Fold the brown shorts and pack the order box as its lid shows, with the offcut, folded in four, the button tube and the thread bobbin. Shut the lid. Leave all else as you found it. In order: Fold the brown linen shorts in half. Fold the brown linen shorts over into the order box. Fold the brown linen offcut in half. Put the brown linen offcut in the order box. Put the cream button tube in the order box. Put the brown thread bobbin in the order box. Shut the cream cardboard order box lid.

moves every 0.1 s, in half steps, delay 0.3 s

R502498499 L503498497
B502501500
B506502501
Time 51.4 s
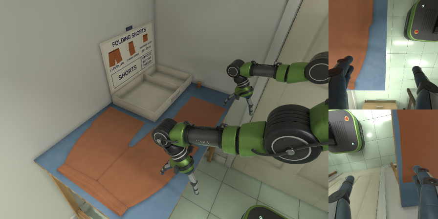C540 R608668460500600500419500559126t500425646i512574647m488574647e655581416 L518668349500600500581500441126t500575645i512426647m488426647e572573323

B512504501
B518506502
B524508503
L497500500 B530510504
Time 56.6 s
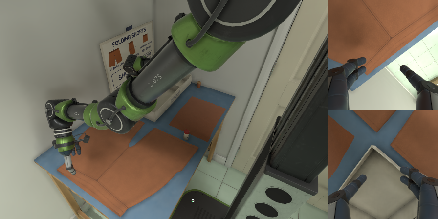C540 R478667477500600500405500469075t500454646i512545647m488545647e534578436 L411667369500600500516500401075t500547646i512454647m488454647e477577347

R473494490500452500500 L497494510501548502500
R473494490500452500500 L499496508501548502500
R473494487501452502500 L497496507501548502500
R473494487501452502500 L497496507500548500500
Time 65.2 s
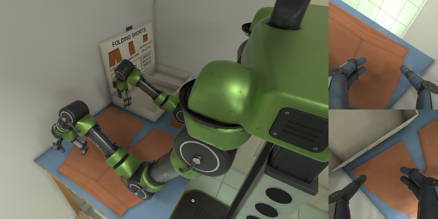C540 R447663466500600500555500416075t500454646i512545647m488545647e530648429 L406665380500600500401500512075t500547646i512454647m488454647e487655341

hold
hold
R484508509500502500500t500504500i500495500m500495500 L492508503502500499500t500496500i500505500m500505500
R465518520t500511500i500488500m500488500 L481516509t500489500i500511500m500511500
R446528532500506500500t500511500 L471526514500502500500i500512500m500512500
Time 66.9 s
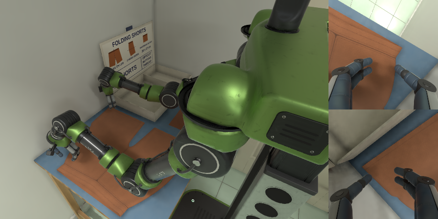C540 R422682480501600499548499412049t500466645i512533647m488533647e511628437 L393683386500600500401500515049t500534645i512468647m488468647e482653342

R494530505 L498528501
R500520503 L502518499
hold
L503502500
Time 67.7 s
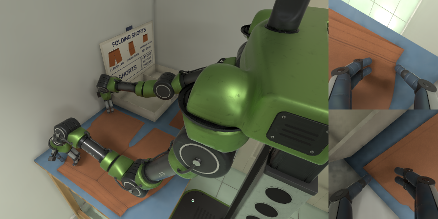C540 R418692483501600500548500412050t500466645i512533647m488533647e506620439 L391692386501600500401501516050t500534645i512467647m488467647e483653342

hold
R506496498 L502498499
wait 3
R506502498 L503502500
R504506499 L503506500
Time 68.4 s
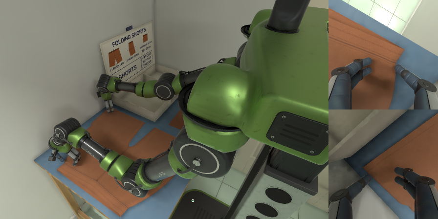C540 R418692483501600500548500412050t500466645i512533647m488533647e507620439 L391692386501600500401501516050t500534645i512467647m488467647e483653342

R504510499 L503512500
R504512499 L502514499
R504514499 L502514499
R504514499 L502514499
R504512499 L502514499
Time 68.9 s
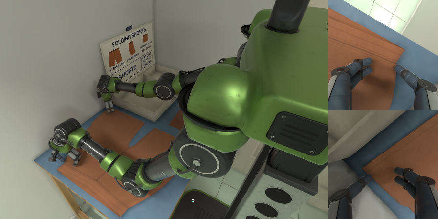C540 R418693483501600500548499412050t500466645i512533647m488533647e506620439 L391693386501600500401501516050t500534645i512467647m488467647e483653342

R506510498 L503512500
hold
L503502500
hold
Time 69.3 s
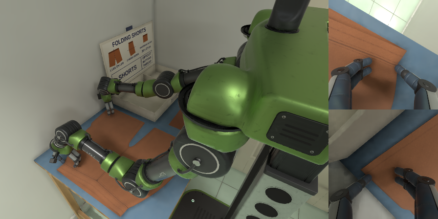C540 R418696483501600500548500412050t500466645i512533647m488533647e505617439 L391696386501600500401501516050t500534645i512467647m488467647e483653342

hold
R504502499 L502502499
L502504499
R504504499i500501500m500501500 L502506499
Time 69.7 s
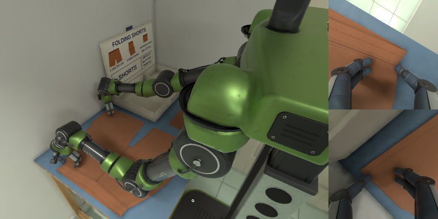C540 R418696483501600500548500412049t500466645i512532646m488532646e505617439 L391696386501600500401501516050t500534645i512467646m488467646e483653342

hold
L503508500
R506504498
Ri500501501m500501501 Li500499501m500499501
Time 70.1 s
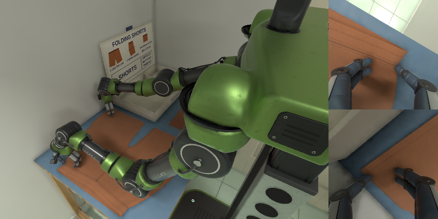C540 R418696483501600500548499412050t500466645i512533646m488533646e504615440 L391696386501600500401501516050t500534645i512467646m488467646e483653342

hold
hold
Rt500504500i500497500m500497500 Lt500496500i500503500m500503500
Rt500505500i500495500m500495500 Lt500495500i500505500m500505500
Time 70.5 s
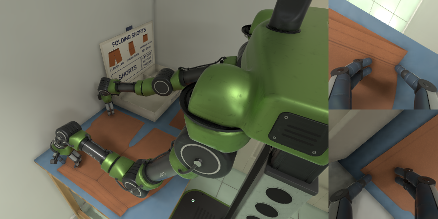C540 R418696483500600500548499412050t500466645i512533647m488533646e504615440 L391696386501600500401501516050t500534645i512467646m488467646e483653342

hold
Rt500505500i500495500m500495500 L500506500t500495500
Rt500505500i500495500m500495500 Lt500495500i500504500m500505500
Ri500495500 Lt500495500i500504500
Rt500505500i500495500m500495500 Lt500495500i500504500
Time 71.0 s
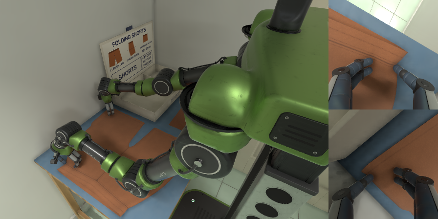C540 R418696482501600499548499412042t500471645i512530646m488530646e504615440 L391696386501600500401501516043t500530645i512469646m488470646e483653342

Rt500505500i500495500m500495500 Lt500495500i500504500m500505500
Ri500495500 Lt500495500i500504500
Rt500505500i500495500m500495500 Lt500495500
Rt500505500i500495500m500495500 Lt500495500i500499500m500499500
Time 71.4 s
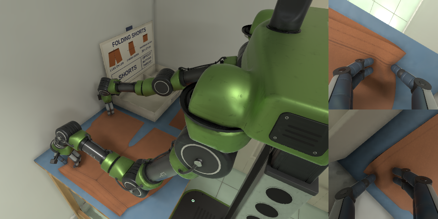C540 R418696482501600499548499412034t500476645i512527647m488527647e504615440 L391696386501600500401501516036t500524645i512471646m488471646e483653342

Ri500495500m500495500 Lt500495500m500499500
Rt500505500i500495500m500495500 Lt500495500
Rt500505500i500499500m500495500 Lt500495500
Rt500505500m500494500 Lt500495500i500499501m500499501
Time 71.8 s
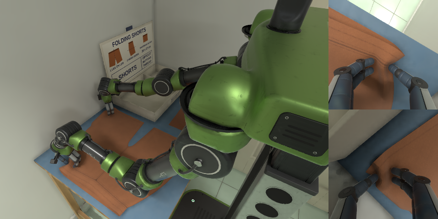C540 R418696482501600499548499412026t500481645i512525647m488525647e504615440 L391696387501600500401501516030t500519646i512471646m488472646e483653342

Rt500505500i500501500 Lt500495500
Rt500505500m500499500 Lt500495500
R506506501t500505500 Lt500495500
Rt500505500 Lt500495499
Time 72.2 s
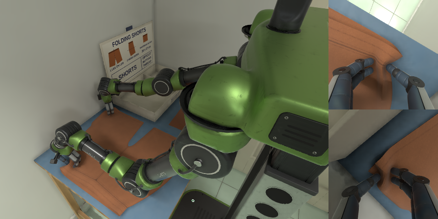C540 R418696482500600499548499412020t500487646i512524647m488524647e504615440 L391696387501600500401501516025t500513646i512471646m488471646e483653342

Rt500505500 Lt500494499
Rt500505500 Lt500495500
Rt500506500 Lt500496500
Rt500506500 Lt500496500
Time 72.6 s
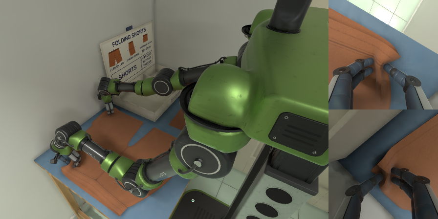C540 R418696482500600499548499412016t500492646i512525647m488525647e504615440 L391696387501600500401501516020t500508645i512471646m488471646e483653342

Rt500511494i500490497m500489497 Lt500495497i500504499m500505499
Rt500520487i500480494m500480493 Lt500485491i500514497m500514497
Rt500525481i500474491m500473490 Lt500477484i500522494m500523493
Rt500520485 Lt500478484i500522493m500523493
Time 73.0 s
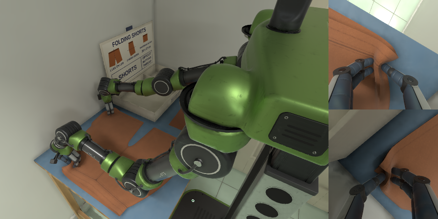C540 R418696482500600499548499412009t500499645i512525647m488524647e504615440 L391696387501600500401501516015t500503645i512471646m488471646e483653342

Lt500482488i500519494
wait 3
Li500519494m500519494
R506502501
hold
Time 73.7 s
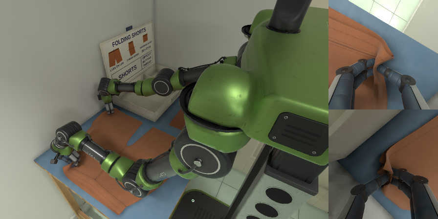C540 R418696482501600499548499412000t500504641i512520645m488519645e504615440 L391697387501600500401501516000t500495640i512478645m488478645e483653342

Lt500482487
hold
L500502497
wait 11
R506498501 L502498499
R507494500 L502494499
R509490499501500502500 L503490498500502503500
R510484497 L503486498
R512478496 L506484495502500503500
R515470494502500503500 L506482495
R519466491 L508480494502500503500
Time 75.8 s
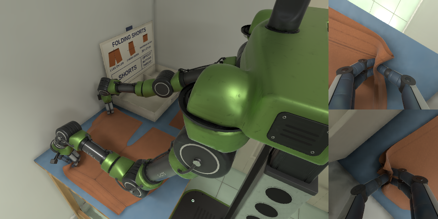C540 R418696482500600500548500412000t500504641i512520646m488519645e507620439 L391696386501600500401501516000t500495640i512478645m488478645e484654342

R522464489502500503500 L509478496
R523460488502500503500 L511476495501500504500
R527456486502500503500 L511474495502500503500
R533446481504498505500 L514472492504500505500
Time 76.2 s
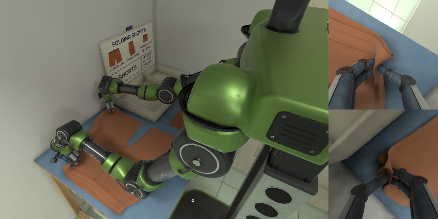C540 R420691481499600500547501412000t500504641i512520646m488519645e511628437 L392693386499600501401499516000t500495640i512478645m488479645e485655341

R542438477504498505500 L517470490505500506500
R552428470505498506500 L521468488504500509500t500481487
R561422465506496508500 L521466488505500511500
R566420462504496509500 L522466486505500511500
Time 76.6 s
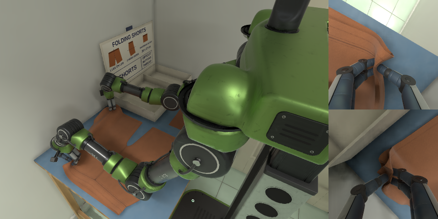C540 R424684479496600502548504412000t500504641i512520646m488519645e518637434 L394689385497600503401496516000t500495640i512478645m488479645e487656340

R568422461506496508500 L525466487507500510500i500520493m500519493
R563426461506496508500 L525470487506500508500
R560432464506496508500 L525472487506500508500
R557440466505496506500 L522474486503500508500
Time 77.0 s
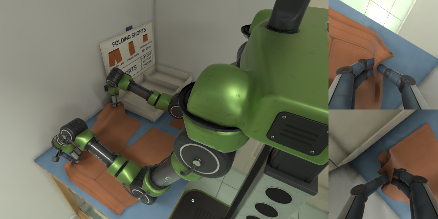C540 R433671473491599505549509413000t500504641i512520646m488519645e527646430 L397684383491599506402490516000t500495641i512478645m488479645e492659337

R555444467505498506500 L522474486504500509500
R554448468505498506500 L522476486503500508500
R552452470505498506500 L522478486505500506500
R549458472504498505500 L521480488505500506500
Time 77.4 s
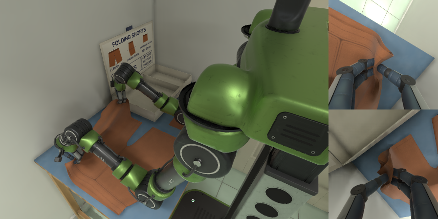C540 R443660467486599509550515415000t500504641i512520646m488519645e533651426 L400679381486599509402485516000t500495641i512478645m488479645e496661335

R546462474504498505500 L521482488505500506500
R542468477502498503500 L517484490
R535472480502498503500 L516488491501500504500
R524482485 L511492495
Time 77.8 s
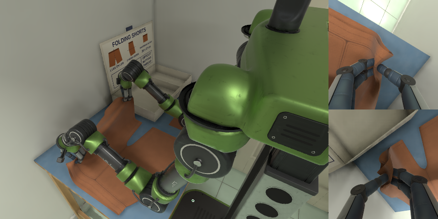C540 R451652462482598511551519416000t500504641i512520646m488519645e537654424 L404676379482598512403481515000t500495641i512478645m488479645e500662332

R513490493 L508494497501500502500
hold
L502498499
hold
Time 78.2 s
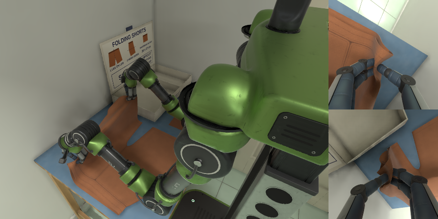C540 R456648459480597512551521417000t500504641i512520646m488519645e539655422 L406674377480597512404478515000t500495641i512478645m488479645e502663331

hold
hold
hold
hold
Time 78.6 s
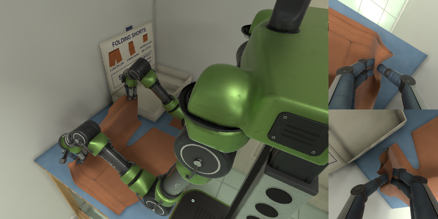C540 R456648459480597512551521417000t500504641i512520646m488519645e539655423 L406674377480597513404478515000t500495641i512478645m488479645e502663331

R501498502
hold
hold
hold
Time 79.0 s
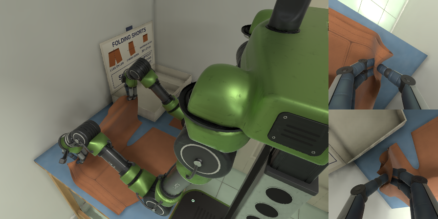C540 R456648459480597512551521417000t500504641i512520646m488519645e539655423 L406674377480597513404478515000t500495641i512478645m488479645e502663331

hold
B499500500
B491500500
B477500500
B462500500
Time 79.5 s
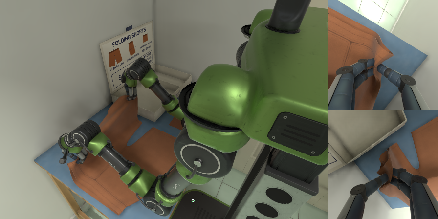C540 R456648459480597512551521417000t500504641i512520646m488519645e539655423 L406674377480597513404478515000t500495641i512478645m488479645e502663331

B451500500
B444500500
B442500501
B447500501
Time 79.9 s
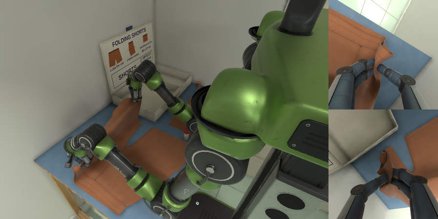C540 R468648452480597512551521417000t500504641i512520646m488519645e551655415 L418674370480597513404478515000t500495641i512478645m488479645e514663323

B457500500
B471500500
B487500500
hold
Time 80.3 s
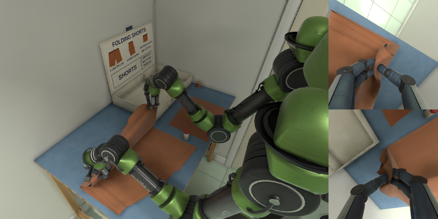C540 R488648439480597512551521417000t500504641i512520646m488519645e570655404 L438673358480597513404478515000t500495641i512478645m488479645e533663312

R495504504
hold
hold
hold
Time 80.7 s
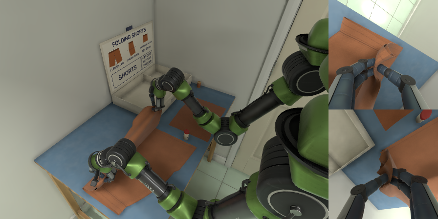C540 R489649438480597512551521417000t500504641i512520646m488519645e573655402 L439674357480597513404478515000t500495641i512478645m488479645e535663310

R506496498501500502500
hold
hold
hold
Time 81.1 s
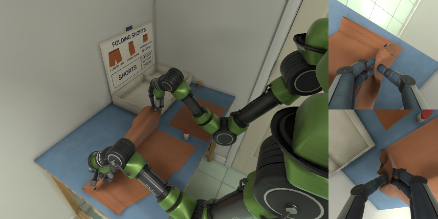C540 R490648438480597512551521417000t500504641i512520646m488519645e573655402 L440674356480597513404478515000t500495641i512478645m488479645e536663310

hold
hold
hold
hold
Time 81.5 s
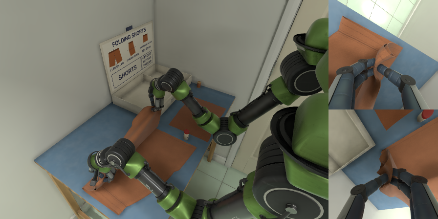C540 R490648438480597512551521417000t500504641i512520646m488519645e573655402 L440674356480597513404478515000t500495641i512478645m488479645e536663310

R509504496501500502500 L506500498501500502500
R519510489504498505500 L509504496504500505500
R528516484505498506500 L514506492503500508500
R533518481506498508500 L516506491504500509500
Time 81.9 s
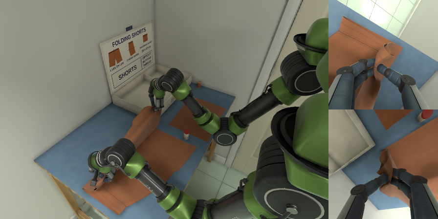C540 R490649438480597512551521417000t500504641i512520646m488519645e573656402 L440674356480597513404478515000t500495641i512478645m488479645e536663310

R538522477507498510500 L517508490505502511500
R540528476507498510500 L517512490505502511500
R544532476507496510500 L519512489507502513500
R546534474508496511500 L519512489507500513500
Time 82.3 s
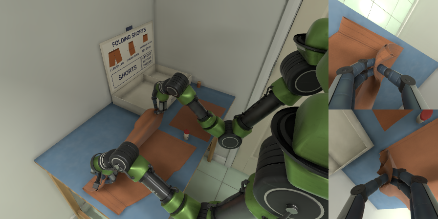C540 R494652435475596515551526418000t500504641i512519646m488519645e581660399 L442675355476596516405473515000t500495641i512478645m488479645e541665307

R547536473509496513500 L522514489508500514500
R549540472509496513500 L522514489506500515500
R549544472509496513500 L522516489506502515500
R548546470509498513500 L521516488508502514500
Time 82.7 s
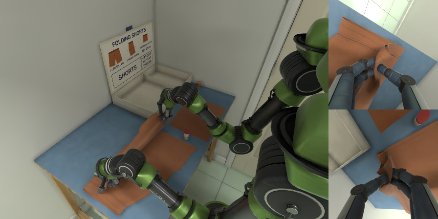C540 R501657431469593519551533421000t500504641i512520646m488519645e595664395 L444678353469593519407466514000t500495641i512478645m488479645e548666303

R548546470511496515500 L521516488509502516500
R549548469511496515500 L521518488509502516500
R549550472511496515500 L521518488509500516500
R549552472511496515500 L519518489509500516500
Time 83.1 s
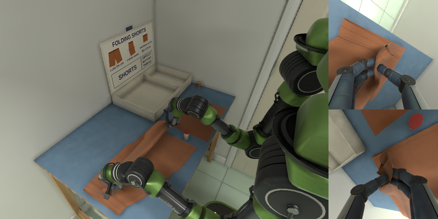C540 R509665426462589524549542424000t500504641i512520646m488519645e612667392 L448680352462589524410458513000t500495641i512478645m488479645e557667299

R546552474511496515500 L519516489509500516500
R544552473511496515500 L517516490507502517500
R541552475509498513500 L517516490509502516500
R540550476509498513500 L517516490508500514500
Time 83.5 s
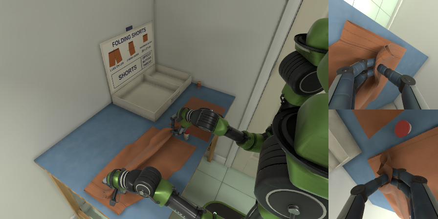C540 R516673421454584528547550428000t500504641i512520646m488518645e631666391 L450683350454584528414450511000t500495641i512478645m488479645e565667294

R536548479508498511500 L516516491508500514500
R533544481508498511500 L514514492507500513500
R530540483507498510500 L513514493505502511500
R527534486507498507500 L510510493504502509500
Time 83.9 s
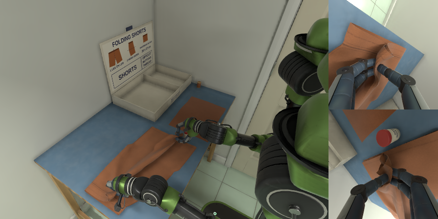C540 R522682417447579532544558431000t500504641i512520646m488518645e644663393 L453686349448579532419442509000t500495641i512478645m488479645e573666291

R517522490
R511512495502500503500 L505502496502500503500
R503504498501500502500 L502500499
hold
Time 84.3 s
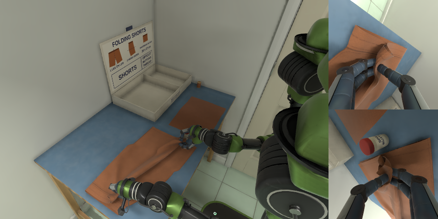C540 R527688415443575535542562434000t500504641i512520646m488518645e651661396 L454688348444575535422438508000t500496641i512478645m488479645e577665289

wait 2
R503498500t500515489i500482492m500482493 Lt500485490i500517495m500517495
Rt500494499i500495497m500496498 Lt500506500i500505499m500505499
Rt500470504i500510500m500512501 Lt500526504i500491501m500491501
Rt500465505i500516501m500518502 Lt500538504i500486501m500486501
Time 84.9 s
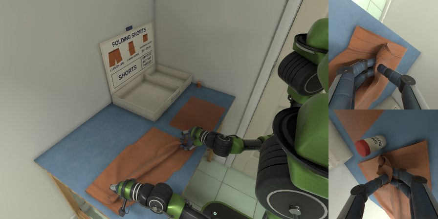C540 R527688415443574535541563434000t500504641i512520646m488518645e651661396 L455688348443574535422437508000t500496641i512478645m488479645e577665289

R502498499t500466504i500518502m500519502 L502498499t500537503i500484501m500483501
Ri500511501m500511501 L502498499t500522501i500491501m500490501
Rt500491500m500504500 Lt500508500m500496500
Rt500498500i500501500
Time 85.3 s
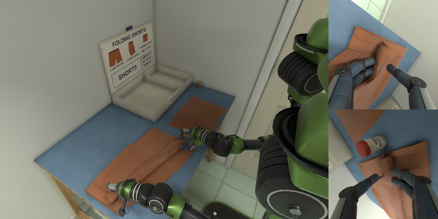C540 R527688415443574535541563434043t500472646i512531646m488532647e651661396 L454688348443574535422437508043t500529645i512468646m488468646e577665289

R502498499 L502498499m500501500
hold
R503498498 L503496498
R503496498
R503496498 L503496498
R503496498 L503496498
R505496496 L503496498
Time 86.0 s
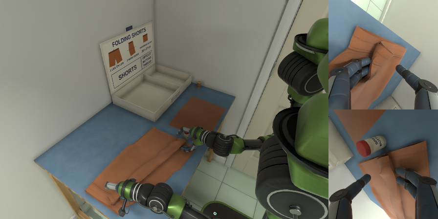C540 R527688415443574535542563434055t500464646i512535647m488535647e651661397 L455688347443574535422437508055t500537645i512464647m488464646e577665289

L506496498
R505496496 L506496498
R503496498 L506496498
R503496498 L503496498
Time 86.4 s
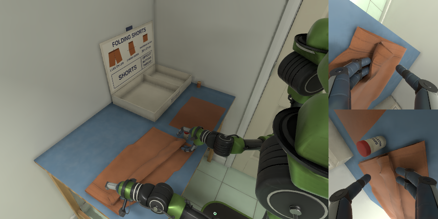C540 R528687414443574535542563434055t500464646i512535647m488535647e652661397 L455687347443574535422437508055t500537645i512464647m488465646e578665288

R503496498 L503496498
R503496498 L503496498
R503496498 L503496498
R504496499
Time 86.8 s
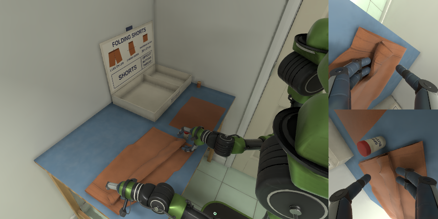C540 R528687414443574535542563434055t500464646i512535647m488535647e652660397 L456687347443574535422437508055t500537645i512464647m488465646e578665288

L502496499
hold
R502498499
L502498499
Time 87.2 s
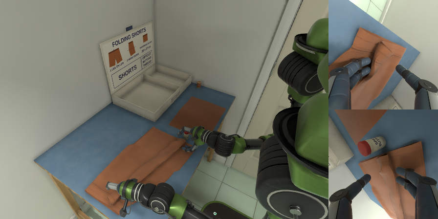C540 R528686414443574535542563434055t500464646i512535647m488535647e652660397 L456686347443574535422437508055t500537645i512464647m488465646e578665288

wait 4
R499500498 L500498500
hold
hold
hold
R502496499497502500500t500496500i500504500m500504500 L503496498500498500500t500504500i500496500m500496500
